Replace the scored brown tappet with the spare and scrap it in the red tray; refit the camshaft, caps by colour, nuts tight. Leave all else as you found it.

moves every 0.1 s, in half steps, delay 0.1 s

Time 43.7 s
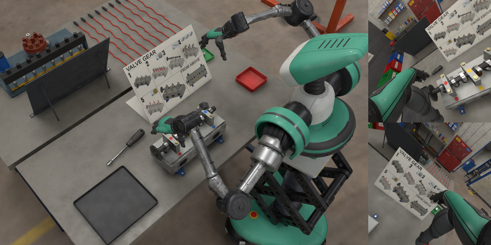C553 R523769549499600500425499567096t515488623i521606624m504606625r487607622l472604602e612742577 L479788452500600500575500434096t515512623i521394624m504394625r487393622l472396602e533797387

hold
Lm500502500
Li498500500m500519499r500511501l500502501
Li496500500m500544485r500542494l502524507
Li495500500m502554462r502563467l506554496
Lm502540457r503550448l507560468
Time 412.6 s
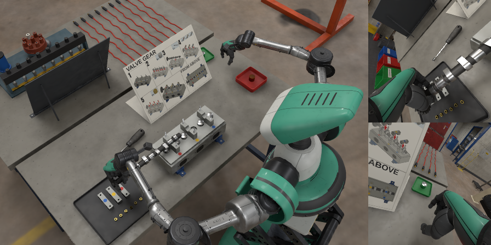C553 R544828600491599495453500588027t515517624i515576625m506543574r490540566l479539559e637778542 L431816422504597475567479429002t515466624i516442626m507455563r490457556l478458551e493764347

R551500506500510500500 L489492547500510500500 B498491525
R551500506500510500500 L488494549502510501500 B497491525
R553500507500510500500 L489494547502508501500 B497490525
R551498506500510500500 L491490546501508503500 B498490525
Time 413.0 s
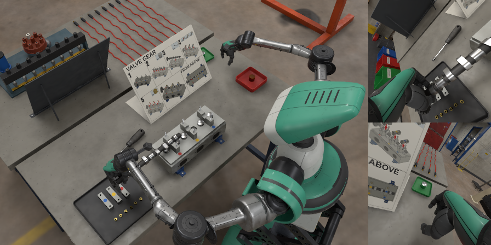C553 R544828600490599496453499588027t515517624i515576625m506543574r490540566l479539559e639778545 L431816422504597475566479428002t515466624i516442626m507455563r490457556l478458551e498763351

R551498506498510499500 L491492546499510502500 B498491525
R551500506498510499500 L489492547500510500500 B498491525
R549500506500510500500 L489492547502508501500 B497491524
R549498506500508500500 L489492545502508501500 B497491524
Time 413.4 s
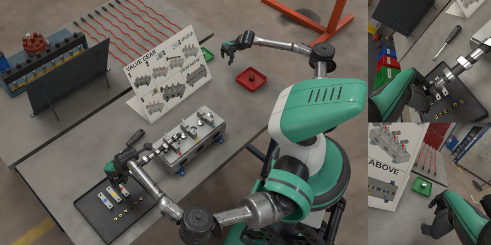C553 R544828600490599495453500588027t515517624i515576625m506543574r490540566l479539559e640777548 L431816422504597475566479428002t516466624i516442626m507455563r490457556l478458551e502762355

R549498506500508500500 L492492544500508500500 B498491524
R547498505500510500500 L491492541499508502500e489492541 B498491523
R544500508500510500500 L488492543501508503500 B498492522
R545500506500508500500 L491492541502508501500 B498492521
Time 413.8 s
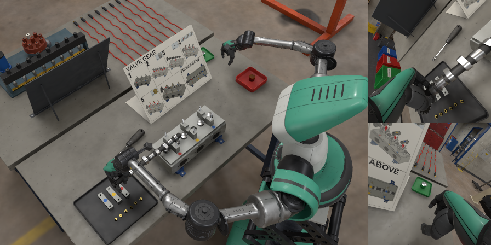C553 R545828600490599496453499588027t515517624i515576625m506543574r490540566l479539559e642776551 L431816422504597475567479429002t515466624i516442626m507455563r490457556l478458551e507762359

R544498503498508499500 L492494540500508500500 B498492521
R541498505498508499500 L492492538500508500500 B498492520
R538498506500508500500 L493492536502508501500 B498493519
R538500506500508500500 L494492534502506501500 B498493518
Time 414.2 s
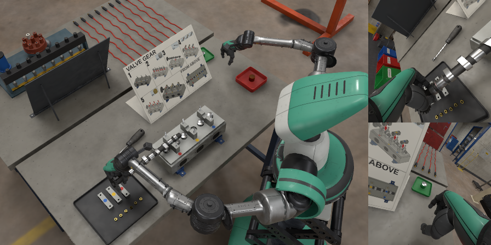C553 R545828600490599495453500588027t515517624i515576625m506543574r490540566l479539559e642775553 L431816422504597475567479428002t515466624i516442626m507455563r490457556l478458551e510763363

R537498503500506500500e527506491 L494492532500506500500 B498494517
R535498504500506500500e525508490 L495492530499506502500 B498494516
R530498505500506500500e518500492 L493492529499506502500 B499494515
R528500504500506500500 L495492526502504501500 B499495514
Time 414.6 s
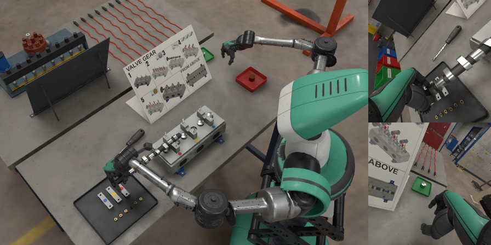C553 R545828600490599495453500588027t515517624i515576625m506543574r490540566l479539559e643776555 L431816422504597475566479428002t515466624i516442626m507455563r490457556l478458551e513764367

R525500503 L495494524500504500500 B499496512
R523498502500504500500 L497494520500504500500 B499496511
R521496501500504500500 L497490518 B499496510
R520498503 L498492516502502501500 B499497509
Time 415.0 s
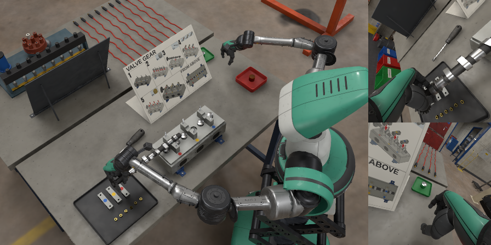C553 R544828600490599495453500588027t515517624i515576625m506543574r490540566l479539559e643775556 L431816422504597475566479428002t515466624i516442626m507455563r490457556l478458551e515765372

R516498502500502500500 L498492512 B499497507
R513498500500502500500 L498492510500502500500 B499498505
R510500502500502500500 L499492508 B499499504
R506500500
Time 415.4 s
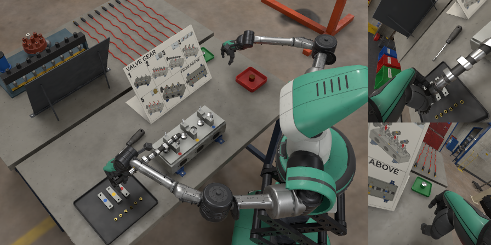C553 R545828600490599495453500588027t515517624i515576625m506543574r490540566l479539559e644774557 L431816422504597475567479428002t515466624i516442626m507455563r490457556l478458551e517765374

L502494501 B500499501
hold
hold
hold
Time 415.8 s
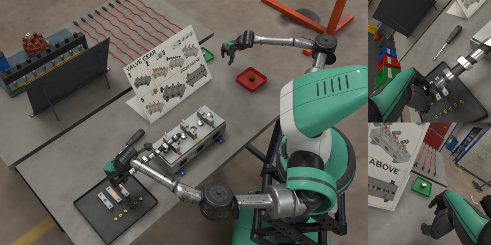C553 R545828600491599495453500588027t515517624i515576625m506543574r490540566l479539559e643774557 L431816422504597475567479429002t515466624i516442626m507455563r490457556l478458551e517765374

L502492501
hold
hold
R489494513 L502494501500500500500
R475490527
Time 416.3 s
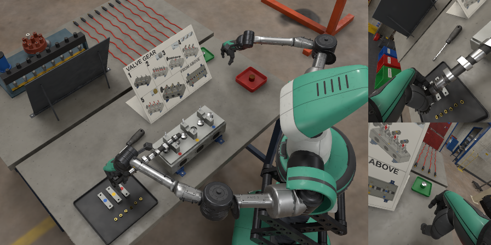C553 R544828600491599495453500588027t515517624i515576625m506543574r490540566l479539559e642774558 L431816422504597475567479429002t515466624i516442626m507455563r490457556l478458551e517766374

R459492542
R447498555
R438500564
R432498568
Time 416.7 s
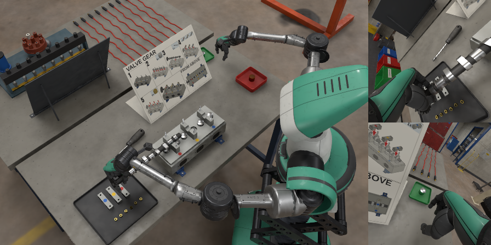C553 R535827610491599495452500588027t515517624i515576625m506543574r490540566l479539559e629776562 L431816422504597475567479428002t515466624i516442626m507455563r490457556l478458551e517766374

R434498567
R441502561502500501500
R451512552
R461522541
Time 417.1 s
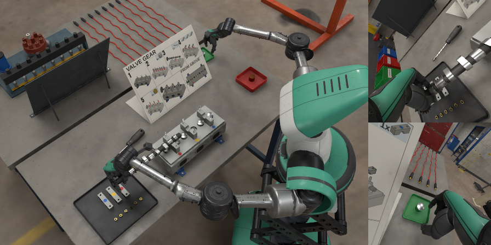C553 R521827624491599494452501588027t515517624i515576625m506543574r490540566l479539559e610778564 L431816422504597475567479428002t515466624i516442626m507455563r490457556l478458551e517766374

R478532526
R491534514502500501500
R500522506
R501510503
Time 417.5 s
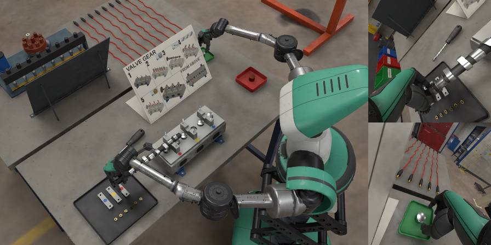C553 R516834629491599495452501588027t515517624i515576625m506543574r490540566l479539559e603780563 L431816422504597475567479428002t515466624i516442626m507455563r490457556l478458551e517766374

hold
hold
hold
R499514491
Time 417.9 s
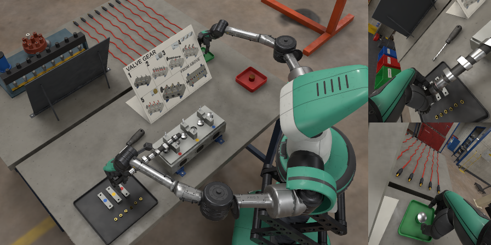C553 R516835629491599495452500588027t515517624i515576625m506543574r490540566l479539559e603780563 L431816422504597475567479428002t515466624i516442626m507455563r490457556l478458551e517766374

R495528485499502502500
R496530488
R501522496
R503512499
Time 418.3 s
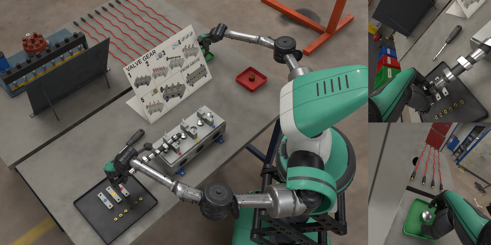C553 R515840627490599495453500588027t515517624i515576625m506543574r490540566l479539559e603781563 L431816422504597475567479428002t515466624i516442626m507455563r490457556l478458551e517766374

hold
hold
Rt500502500i500497500
Rt500505500i500495500
Ri500495500
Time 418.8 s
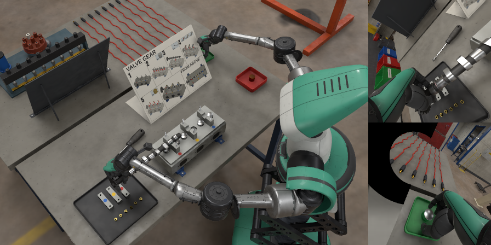C553 R515841627490599495453500588026t515518624i515575625m506543574r490540566l479539559e603782563 L431816422504597475567479428002t515466624i516442626m507455563r490457556l478458551e517766374

Ri500495500
Rt500503500i500495500
Rt500503500i500495500
Ri500495500
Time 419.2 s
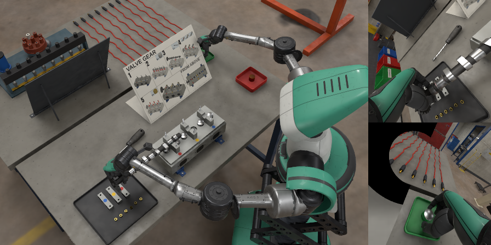C553 R515841627490599495453500588019t515522624i515569626m507543574r490540566l479539559e603782563 L431816422504597475567479428002t515466624i516442626m507455563r490457556l478458551e517766374

R502498501t500503501i500495500
Rt500504501i500499500
Rt500503499i500495498r500500499
Rt500508497i501491497m500500497r500500497l500501498
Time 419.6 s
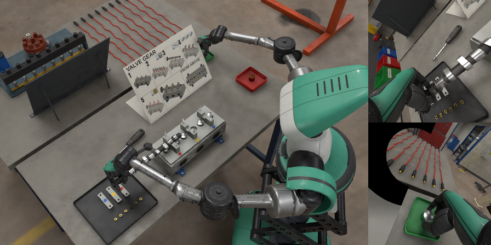C553 R515841627490599495453500588015t515524625i515566626m507543574r490540566l479539559e603782563 L431816422504597475567479428002t515466624i516442626m507455563r490457556l478458551e517766374

Rt501512496i502486496l501500497
Ri502488497m500500497r500500497l501500497
Rm500500497r500500497l501500498
Rm500500497r500500497l500500498
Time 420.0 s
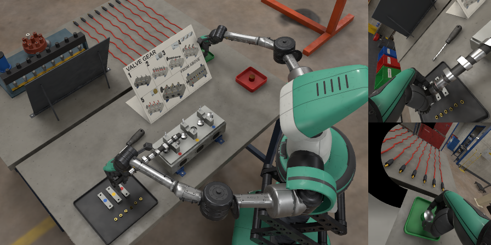C553 R515841627490599495453500588014t515525624i515564625m507543571r490540563l479539557e603782563 L431816422504597475567479428002t515466624i516442626m507455563r490457556l478458551e517766374

Rm500500497r500500497l500500498
hold
R503494499m500500497r500500497l500501498
R503474499
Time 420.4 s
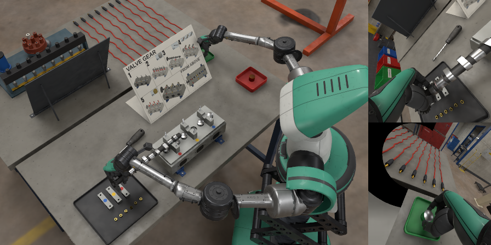C553 R515841627490599495453500588014t515525624i515565625m507543567r491540560l479539554e603782563 L431816422504597475567479428002t515466624i516442626m507455563r490457556l478458551e517766374

R504450500m500500497r499501498l500501498
R512430492500496500500
R524422477500490500500
R545442455500486500500m500501499r500501499l500501499
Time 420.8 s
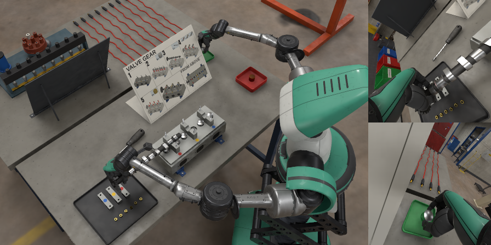C553 R517828625491599495450500587014t515525624i515565625m507544564r490541557l479540552e608778563 L431816422504597475567479428002t515466624i516442626m507455563r490457556l478458551e517766374

R565472435500484500500
R575492426500484500500
R572498427498484499500m500501499r500502499
R564500437496484499500e581494483
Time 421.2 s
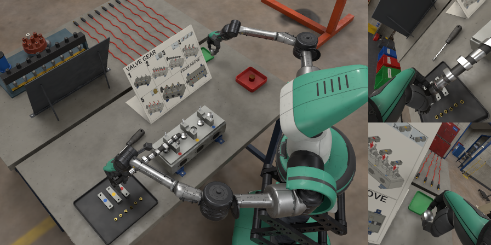C553 R529825612491599495442498581014t515525624i515565625m507545563r490541556l478541551e625776563 L431816422504597475567479428002t515466624i516442626m507455563r490457556l478458551e517766374

R555502446496484499500e567498480
R541510458498484499500e549500484
R531516469498486499500
R517512483
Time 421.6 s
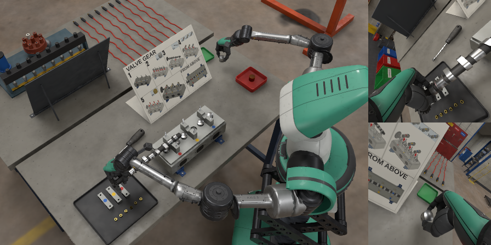C553 R540827601492599494432499574015t515525624i515565625m507545562r490543556l478541551e641775558 L431816422504597475567479428002t515466624i516442626m507455563r490457556l478458551e517766374

R509510493498496499500
hold
R502500501
hold
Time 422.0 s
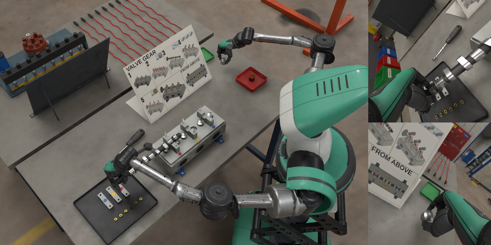C553 R541828600493599493431500572015t515525624i515565625m507545562r490543556l478541551e642774558 L431816422504597475567479428002t515466624i516442626m507455563r490457556l478458551e517766374

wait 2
R500498500 L503492499
R498498499 L504492495 B500501498
R494498498500498500500 L505492493500498500500 B500501496
R493498497 L505492491500496500500 B501502495
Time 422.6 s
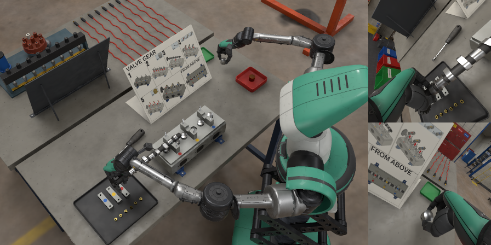C553 R541828600493599493431500572015t515525624i515565625m507545562r490543556l478541551e642775558 L431816422504597475566479428002t516466624i516442626m507455563r490457556l478458551e516766373

R490498498500498500500 L506492489 B501502494
R488498498500496500500 L505492487500496500500 B501503492
R484498496 L506492483500496500500 B501503491
R482498496501496503500 L510492480502496501500 B501504490
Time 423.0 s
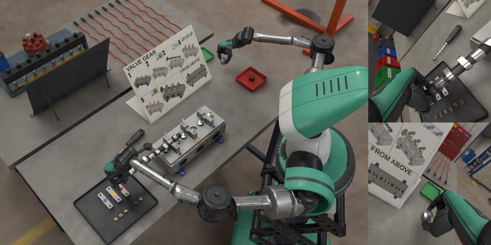C553 R541828600493599493431500572015t515525624i515565625m507545562r490543556l478541551e641775557 L431816422504597475567479429002t515466624i516442626m507455563r490457556l478458551e515765371

R479498494501496503500 L511494476500494500500 B501504488
R477498493500494500500 L509492476500494500500 B502505487
R474498495500494500500 L509492476500494500500 B502505486
R472500494500494500500 L511494472500492500500 B502506484
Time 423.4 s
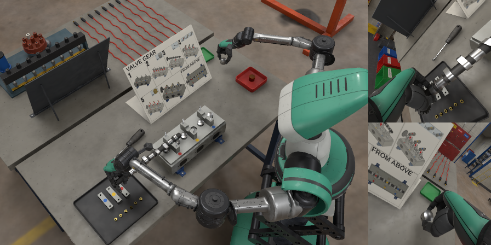C553 R540828600492599493431500572015t515525624i515565625m507545562r490543556l478541551e641775556 L431816422504597475567479428002t516466624i516442626m507455563r490457556l478458551e513765367

R471498493500494500500 L512494468500492500500 B502506483
R469496493500494500500 L514490467500492500500 B502506483
R467496492500492500500 L513492464500492500500 B502507482
R465498491501492503500 L513492464500492500500 B502508480
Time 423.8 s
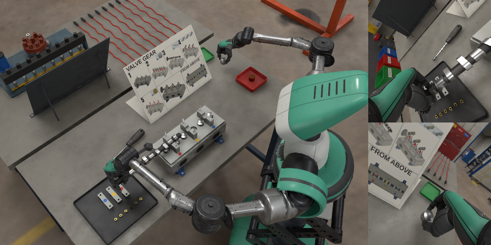C553 R540828600493599493431500572015t515525624i515565625m507545562r490543556l478541551e640776554 L431816422504597475567479429002t516466624i516442626m507455563r490457556l478458551e509764362

R462498492501492503500 L514494463501492498500e513490466 B503507479
R460498492500492500500 L515492461501490498500 B503507479
R460500492500492500500 L514492463500490500500 B503508478
R459500491500490500500 L515494459500490500500 B503509477
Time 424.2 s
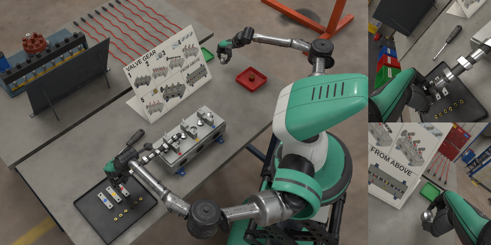C553 R540828600493599493431500572015t515525624i515565625m507545562r490543556l478541551e639776552 L431816422504597475567479429002t515466624i516442626m507455563r490457556l478458551e507763359

R457496488502490501500 L518492458500490500500 B503509477
R457498488500490500500 L516492457500490500500 B503508476
R457498490500490500500 L517492455500490500500 B503508476
R455500494499492502500 L516492457501490498500 B503509476
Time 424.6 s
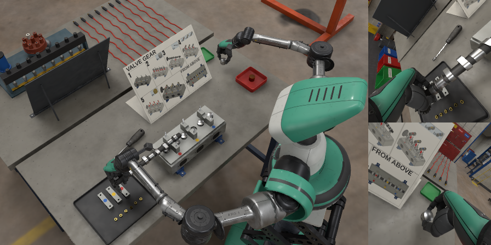C553 R541828600493599493431500572015t515525624i515565625m507545562r490543556l478541551e637778549 L431816422503597475567479429002t515466624i516442626m507455563r490457556l478458551e501763353

R455498489501490503500 L516494457501490498500 B503509475
R454496487502490501500 L517492455500490500500 B503509474
R455498489500490500500 L519492454500490500500 B503509475
R454500491500490500500e461496507 L519492456500490500500e517496461 B503509475
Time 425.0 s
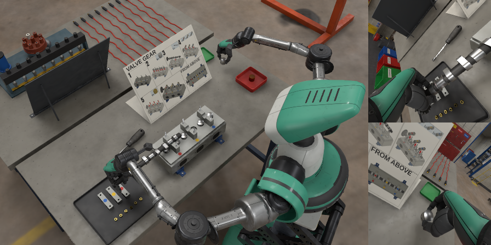C553 R540828600493599493431500572015t515525624i515565625m507545562r490543556l478541551e636779545 L431816422504597475567479428002t515466624i516442626m507455563r490457556l478458551e496764349

R455500489500490500500 L519492456500490500500 B503509475
R455496489501490503500 L516492457500490500500 B503509475
R457498490501490503500 L517494455498488499500 B503509476
R455498489500492500500 L516492457499488497500 B503509476
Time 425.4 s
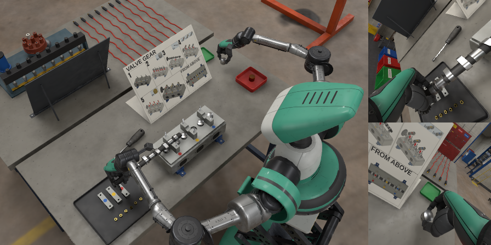C553 R541828600492599493431499572015t515525624i515565625m507545562r490543556l478541551e634778542 L431816422503597475567479429002t515466624i516442626m507455563r490457556l478458551e492765346

R455498489500492500500 L516492457501490498500 B503509476
R457498490500490500500 L515494459500492500500 B503509476
R460498492500490500500 L515492459500490500500 B503508477
R460498492502492501500 L515492461500490500500 B503508478
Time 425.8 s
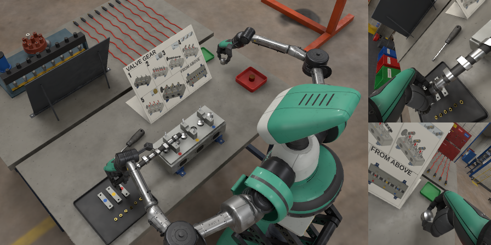C553 R541828600493599493431500572015t515525624i515565625m507545562r490543556l478541551e631779538 L431816422504597475567479429002t515466624i516442626m507455563r490457556l478458551e488768343

R462498492501492503500 L516492463500492500500 B502508479
R462498492499492502500 L514492463500492500500 B502507480
R465498491500492500500 L514492463500492500500 B502507480
R469500493500492500500 L514492467500492500500 B503507481
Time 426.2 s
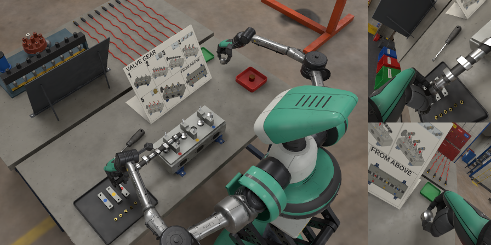C553 R541828600492599493431500572015t515525624i515565625m507545562r490543556l478541551e629780535 L431816422503597475567480428002t515466624i516442626m507455563r490457556l478458551e485771341

R469500493500494500500 L513494471501492498500 B502507482
R469498493502494501500 L511494472499492497500 B502506483
R472498494502494501500 L511494472498494499500 B502505484
R476496495499494502500 L512492474500494500500 B502505486
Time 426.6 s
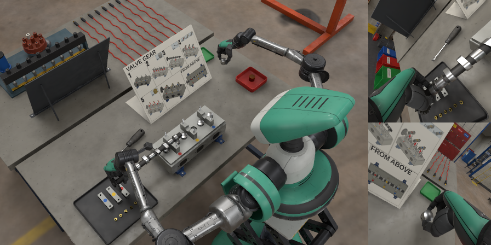C553 R541828600493600493431500573015t515525624i515565625m507545562r490543556l478541551e627780532 L431816422504597475567479428002t515466624i516442626m507455563r490457556l478458551e481773341

R478498496499494502500 L510492478500494500500 B501505487
R480498497500496500500 L508492479500494500500 B501505488
R481498495500496500500 L510492480 B502504489
R484498496 L508492484500496500500 B502503491
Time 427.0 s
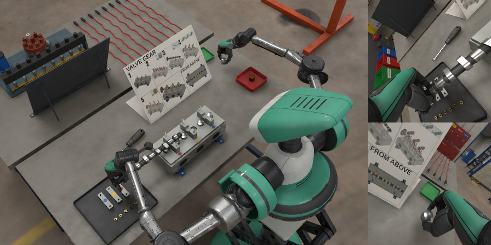C553 R541828600492599493431500573015t515525624i515565625m507545562r490543556l478541551e625780530 L431816422504597475566479428002t515466624i516442626m507455563r490457556l478458551e480775340

R486500497500498500500 L505494487500496500500 B501503492
R490500498500498500500 L506494489500496500500 B500502494
R493496497502498501500 L506492489 B500502495
R497496497502498501500 L505492493 B501501496
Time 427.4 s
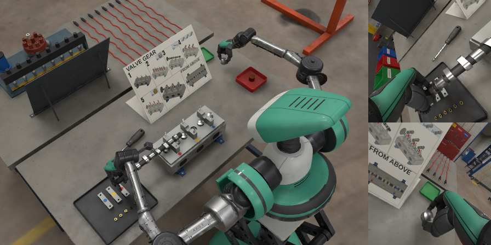C553 R541828600492599493431500573015t515525624i515565625m507545562r490543556l478541551e624780529 L432816422504597475567479428002t515466624i516442626m507455563r490457556l478458551e479776340

R498498499500498500500
L502494501
R502500501
hold
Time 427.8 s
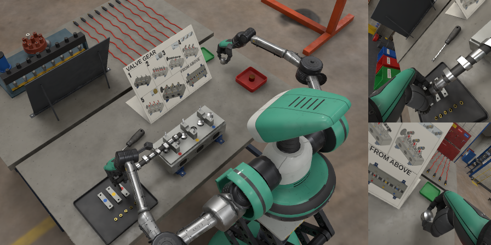C553 R541828601492599493431500572015t515525624i515565625m507545562r490543556l478541551e623780529 L431816423504597475566479428002t515466624i516442626m507455563r490457556l478458551e479777340

hold
hold
hold
R503476499 L502494501
R506452496
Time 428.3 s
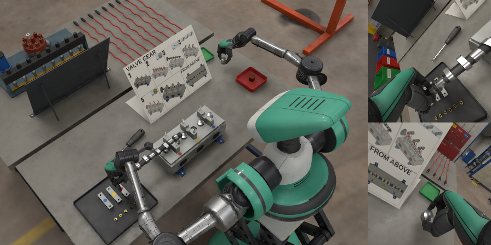C553 R541828601493599493431500572015t515525624i515565625m507545562r490543556l478541551e624780529 L431816423504597475566479428002t515466624i516442626m507455563r490457556l478458551e479777340

R516434480
R525428462
R538428444
R547432432
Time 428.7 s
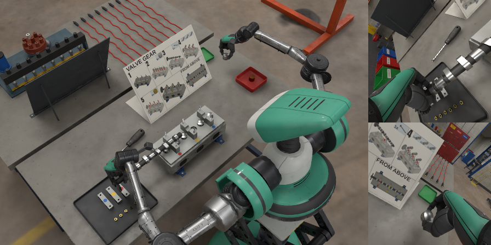C553 R544814595492599493431499573015t515525624i515565625m507545562r490543556l478541551e634775528 L431816423504597475566479428002t515466624i516442626m507455563r490457556l478458551e479777340

R550438425
R547442419
R535448413
R521454405
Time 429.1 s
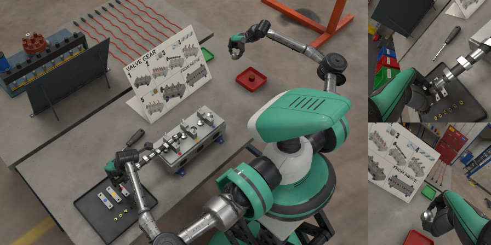C553 R553803581492599494431499573015t515525624i515565625m507545562r490543556l478541551e646773525 L431816423504597475566479428002t515466624i516442626m507455563r490457556l478458551e479777340

R499464401
R477474402 Lt506470486
R459484405
R447494408e468482511
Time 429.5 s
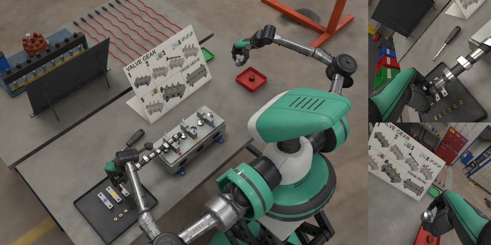C553 R551794558492599494431499573015t515525624i515565625m507545562r490543556l478541551e651771523 L431816423504597475566479428002t515466624i516442626m507455563r490457556l478458551e479777340

R440500409
R439498411
R439498411
R440498414
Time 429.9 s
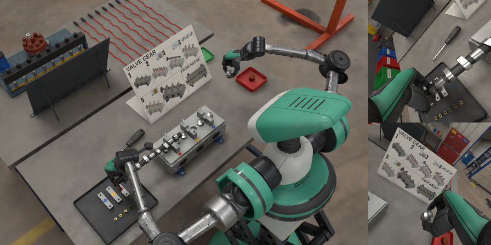C553 R538794539492599493431500573015t515525624i515565625m507545562r490543556l478541551e640768526 L431816423504597475566479428002t515466624i516442626m507455563r490457556l478458551e479776340

R440498414
R441498412
R439498411e419480504
R439498411e413476497
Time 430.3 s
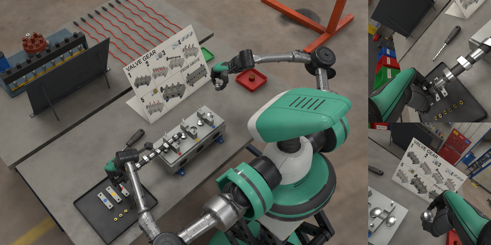C553 R525794520492599493431500572015t515525624i515565625m507545562r490543556l478541551e624764529 L431816423504597475566479428002t515466624i516442626m507455563r490457556l478458551e479777340

R440498414
R440500414
R444502417
R447504420
